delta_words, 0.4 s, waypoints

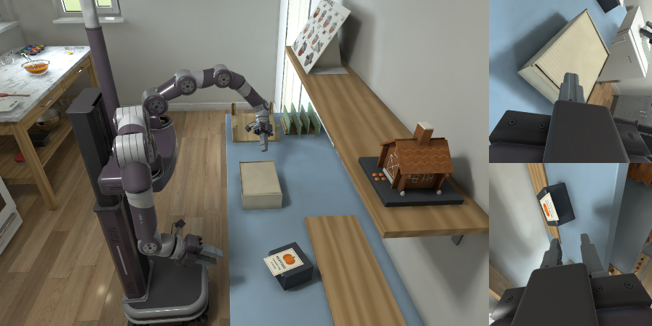R -90 863 693, 83 53 16, -52 85 -10, 32. L 96 852 1321, 4 57 -82, -70 -57 -43, 0. Base. Camera 997, 0 58 82, 100 0 0

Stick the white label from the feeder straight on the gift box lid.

R down 1 near 2 tipaway 0 L near 2 tipaway 0 B518430585
